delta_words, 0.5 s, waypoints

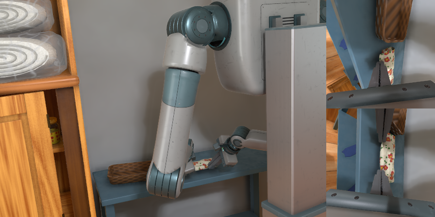R 170 621 1495, -41 68 61, -10 -70 71, 2. L 50 621 1462, 4 68 73, -28 -70 66, 2. Base. Camera 650, -2 22 97, 100 8 0

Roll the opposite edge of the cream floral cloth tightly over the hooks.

R right 1 down 2 open 1 L up 4 near 5 tipaway 0 open 11 B500500500
